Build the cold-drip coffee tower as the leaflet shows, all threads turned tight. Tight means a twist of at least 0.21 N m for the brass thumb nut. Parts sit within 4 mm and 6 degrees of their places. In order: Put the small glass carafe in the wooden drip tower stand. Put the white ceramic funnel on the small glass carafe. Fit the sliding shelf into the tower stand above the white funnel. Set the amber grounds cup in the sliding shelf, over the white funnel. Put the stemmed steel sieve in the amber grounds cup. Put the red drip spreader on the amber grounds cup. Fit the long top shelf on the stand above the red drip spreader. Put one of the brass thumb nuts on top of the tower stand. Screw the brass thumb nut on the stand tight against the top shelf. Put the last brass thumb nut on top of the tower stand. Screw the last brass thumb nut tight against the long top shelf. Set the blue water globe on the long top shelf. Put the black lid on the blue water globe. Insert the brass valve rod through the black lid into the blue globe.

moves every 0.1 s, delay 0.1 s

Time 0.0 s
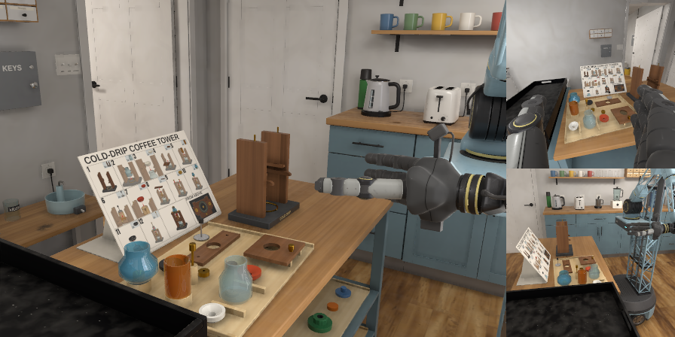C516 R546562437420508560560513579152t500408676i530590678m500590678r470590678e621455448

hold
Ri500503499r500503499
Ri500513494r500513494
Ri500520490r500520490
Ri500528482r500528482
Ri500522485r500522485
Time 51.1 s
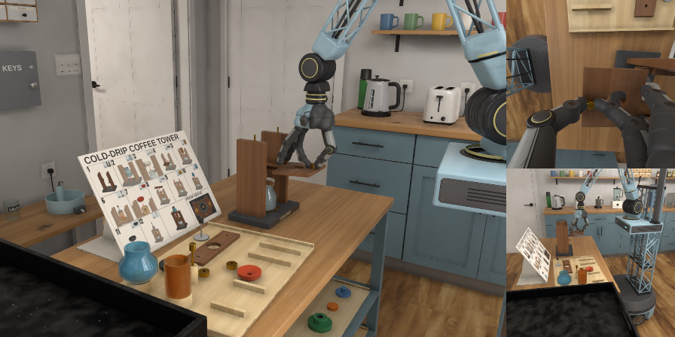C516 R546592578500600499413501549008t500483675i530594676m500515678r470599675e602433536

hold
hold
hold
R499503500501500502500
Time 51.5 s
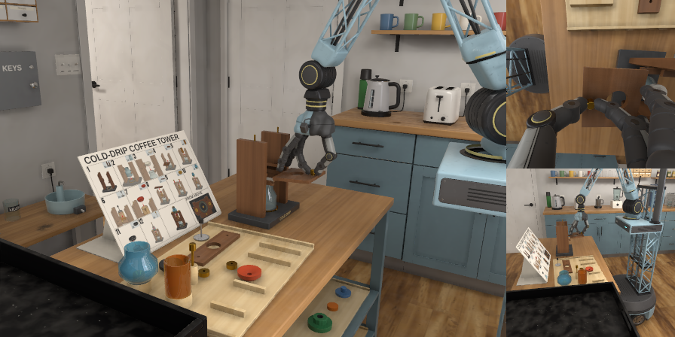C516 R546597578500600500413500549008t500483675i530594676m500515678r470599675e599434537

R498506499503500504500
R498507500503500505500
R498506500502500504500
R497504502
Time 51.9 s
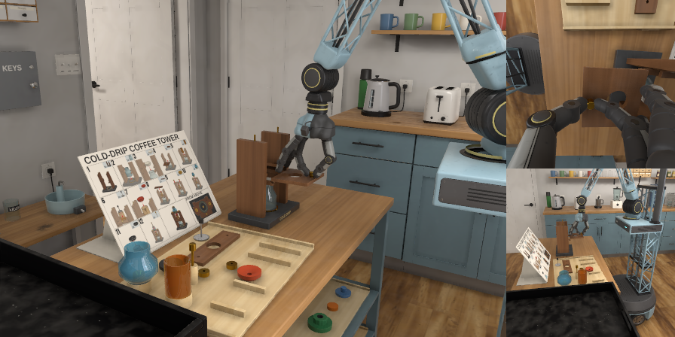C516 R545599578496600502413495549008t500483675i530594676m500515678r470599675e599434537

R496502502501500501500
R496500502
hold
hold
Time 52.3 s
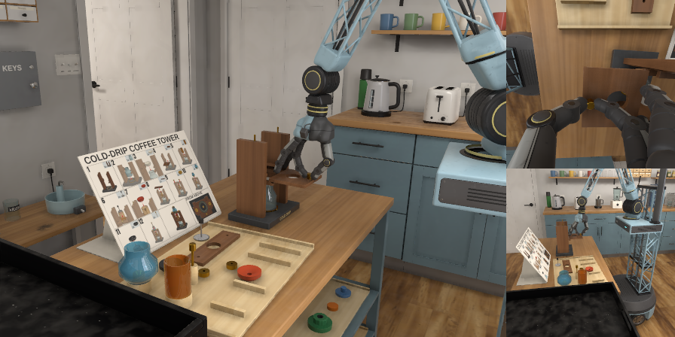C516 R544601578494600504413493549008t500483675i530594676m500515678r470599675e598434537

hold
R499500500
R497500502
R496500503
R495500503
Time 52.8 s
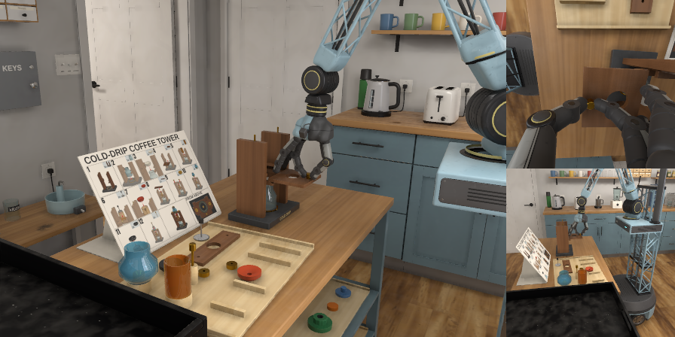C516 R543600579494600504413493549008t500483675i530594676m500515678r470599675e598435537

R495500503
R495500503
R495499503
R495499503
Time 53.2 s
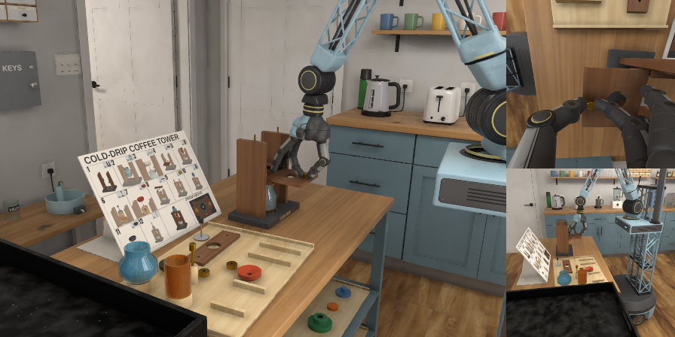C516 R541601580494600504413493549008t500483675i530594676m500515678r470599675e596436538

R495500503
R495500503
R495499503
R495499503
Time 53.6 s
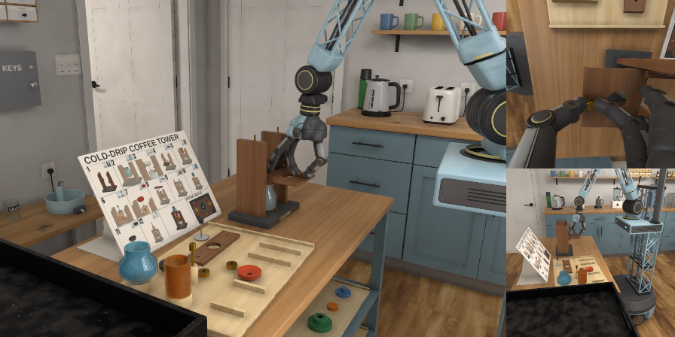C516 R539601581494600504413493549008t500483675i530594676m500515678r470599675e595436538

R495500504
R495500504
R496500503
R496500503
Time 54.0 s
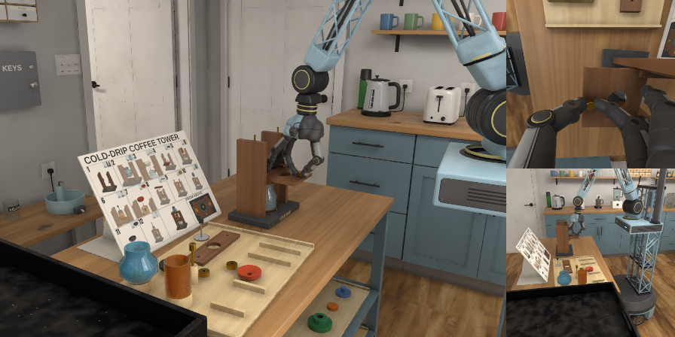C516 R537600582494600504413493549008t500483675i530594676m500515678r470599675e594437539

R495500503
R494500503
R495500503
R495500503
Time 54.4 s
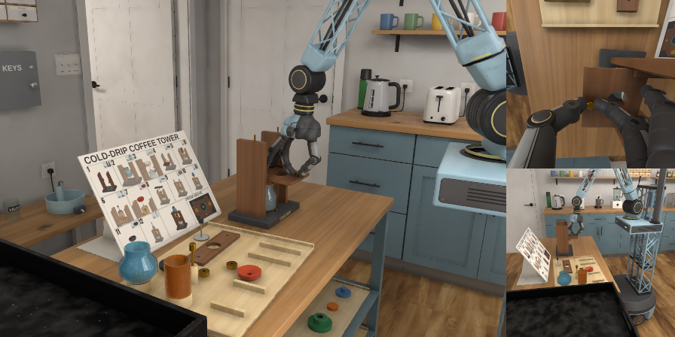C516 R535600584494600504413493549008t500483675i530594676m500515678r470599675e592438539

R495500503
R495500503
R495500503
R495500504
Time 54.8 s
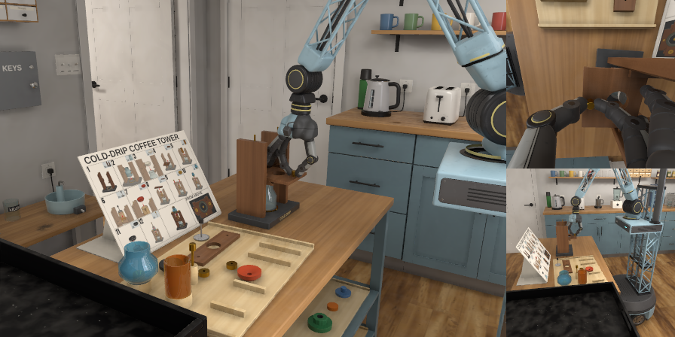C516 R532600585494600504413493549008t500483675i530594676m500515678r470599675e591439540

R495500504
R495500503
R495500503
R494500503
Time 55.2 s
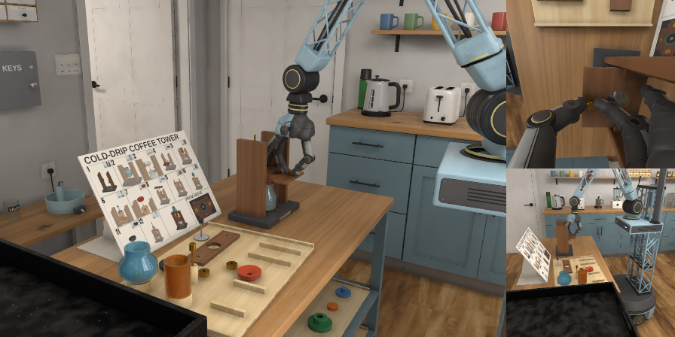C516 R530600586494600504413493549008t500483675i530594676m500515678r470599675e590439540

R494500503
R495500503
R495500503
R495500503
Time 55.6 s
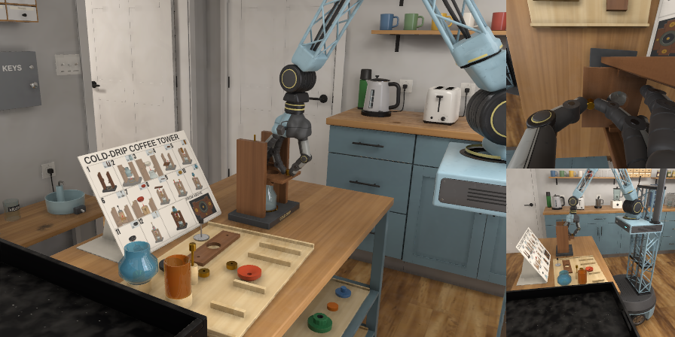C516 R528600587494600504413493549008t500483675i530594676m500515678r470599675e589440541

R495500503
R494501503
R494501503
R495500503
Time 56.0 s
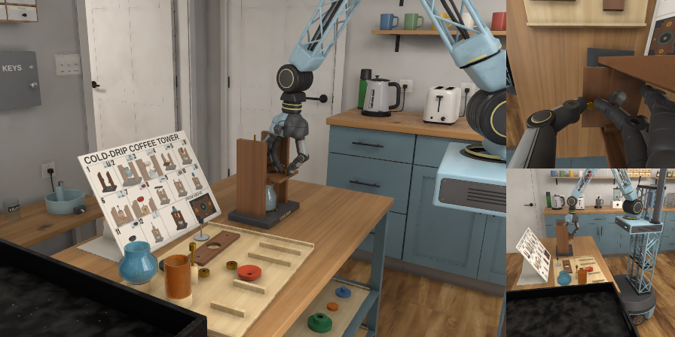C516 R526600589494600504413493549008t500483675i530594676m500515678r470599675e587441541

R495500503
R494501503
R494500504
R495500503
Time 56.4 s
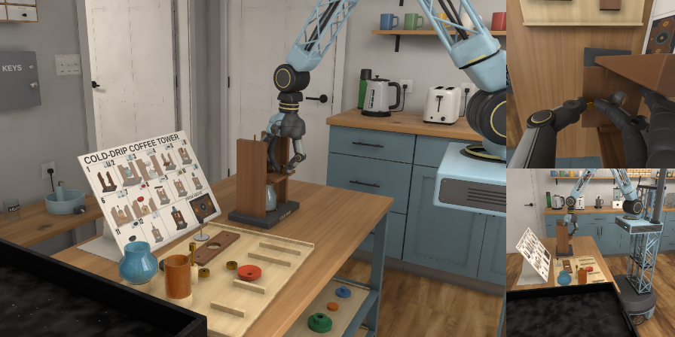C516 R523600590494600504413493549008t500483675i530594676m500514678r470599675e586442542

R495500503
R500500500
hold
hold
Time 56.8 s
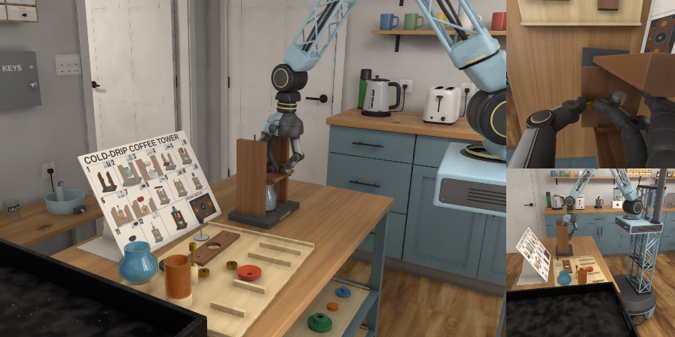C516 R522600590494600503413493549008t500482675i530594676m500514677r470599675e585442542

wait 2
Rt500517493m500474487r500499500
R500499500t500505498m500492497r500499500
R500498500t500499500m500500501r500501500
R500497500m500500499r500501500
R500490500t500499500m500500499
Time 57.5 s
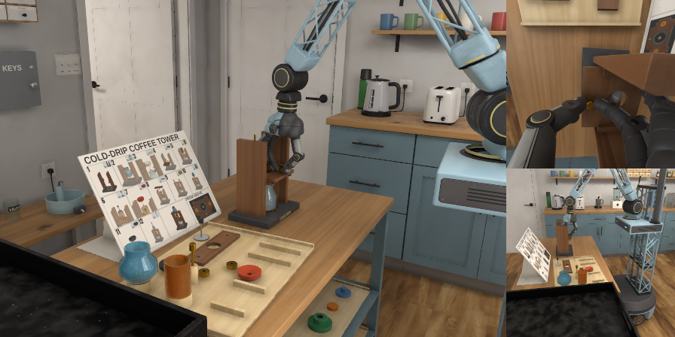C516 R523600590494600504413493549010t500482675i530594676m500515678r470598675e586442542

R500483500m500500499
R500480500t500497500m500503500
R501483500t500493500i500514493m500508500r500511493
R500490500i500517491r500518488
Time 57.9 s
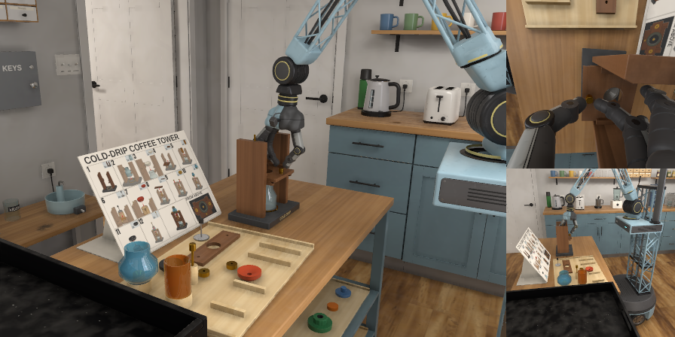C516 R523594590493600504413492549013t500480675i530594676m500516678r470599675e589440540

Rt500496500i500517490r500519487
Rt500498501i500516489r500515489
Ri500514490r500510492
R500498500t500497501i500511492m500503501r500506495
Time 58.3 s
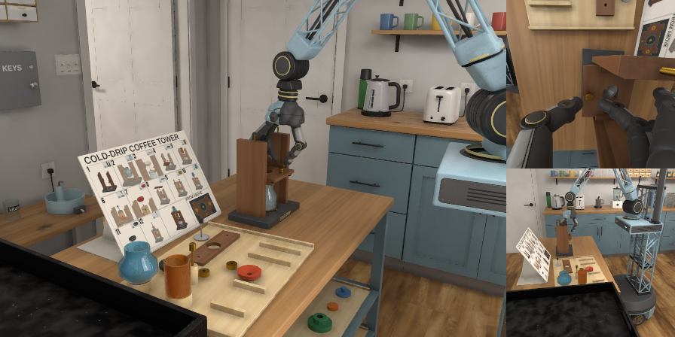C516 R523592590494600504413493549026t500474675i530613666m500523678r470618663e591439540

R500489500t500494500i500506495m500506500
R500479500t500491500m500510500r500502498
R499468497500501500500t500489500m500511500
R496462492500504499500t500488500m500512500
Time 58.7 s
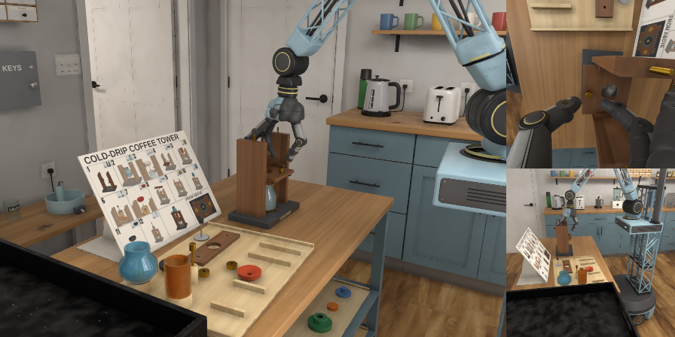C516 R523587590493600504413492549036t500469676i530623658m500528678r470624658e594437539

R490460480499509499500t500488500m500512500
R485462470499513499500t500487500m500512500
R482465464500515499500t500488500m500511500
R480472461500517499500
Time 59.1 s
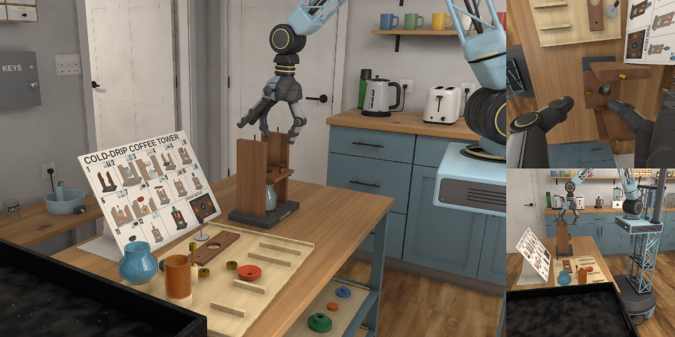C516 R519571583494600504419493559063t500456676i530623658m500542678r470624657e602432532

R479485459499518499500
R479499458499518499500
R479508458499518499500e485507478
R479511458499519500500
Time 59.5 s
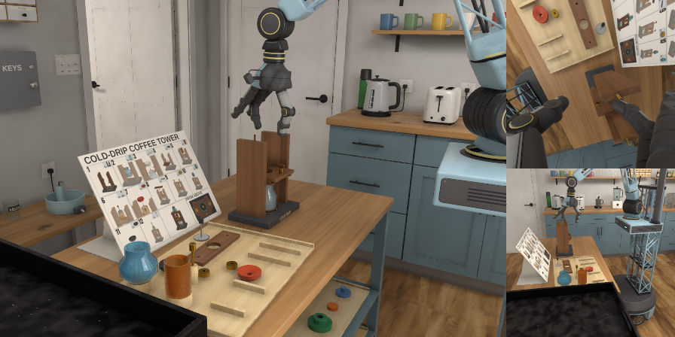C516 R512563568496600505435494575077t500449676i530623658m500549678r470624657e603432524

R479513458499519500500
R479514458499518500500
R479516458499518500500
R479517458499518500500
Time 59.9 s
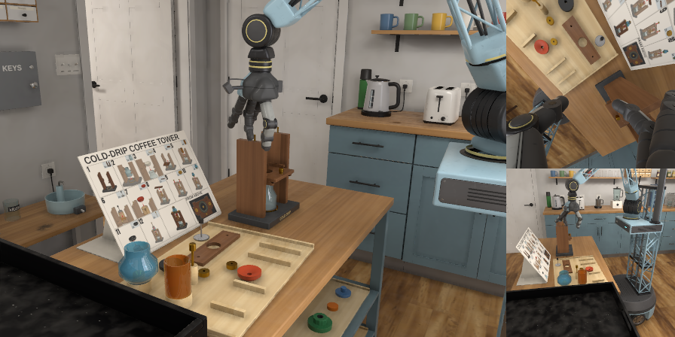C516 R503569547499600505461495592078t500448676i530623658m500549678r470624657e596436514

R480518458499518500500
R479519458499518500500
R480520458499518500500
R479520459499519501500e482520471
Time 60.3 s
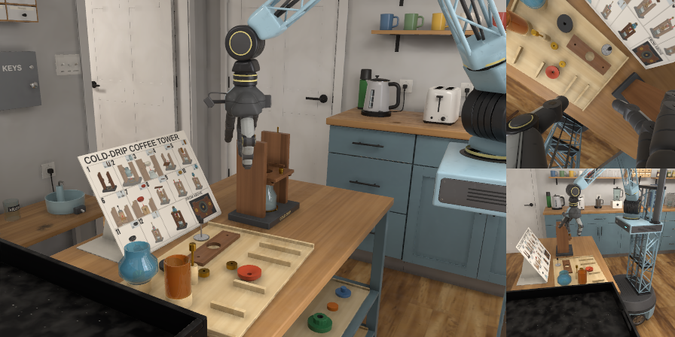C516 R495576529500600504487496599078t500448676i530623658m500549678r470624657e588443504

R479519459499519501500
R480519458499518501500
R479520459499518501500
R479520459499518500500
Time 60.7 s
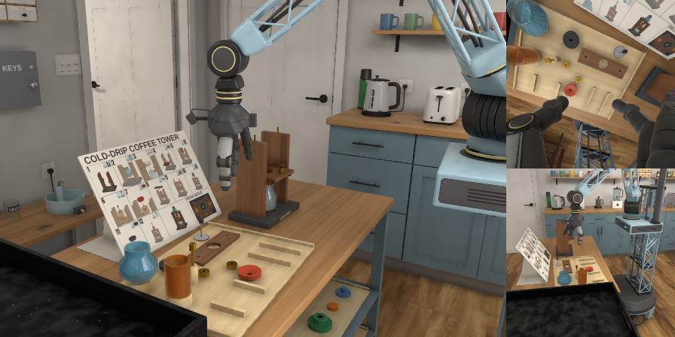C516 R486585511501600503515497599078t500448676i530623658m500549678r470624657e581451491

R479520458499518500500
R479520458499518501500
R480519458499518501500
R480519459499518501500
